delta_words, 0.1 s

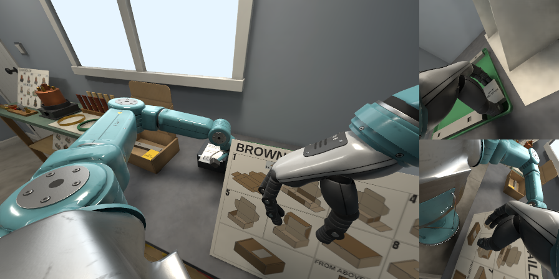R 127 212 93, 12 96 -26, -78 26 58, 40, tips 15 20 125, 21 74 126, 4 75 125. L 132 428 330, 0 100 0, -98 0 21, 62, tips 15 -8 124, 21 -85 125, 4 -86 125. Base. Head 51 35. Camera 1249, 0 58 81, 100 0 0

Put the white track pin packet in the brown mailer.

R right 0 open 1t500500500i500501500m500501500 L right 1 up 1 close 1t500500500i500500500m500500500 E499500
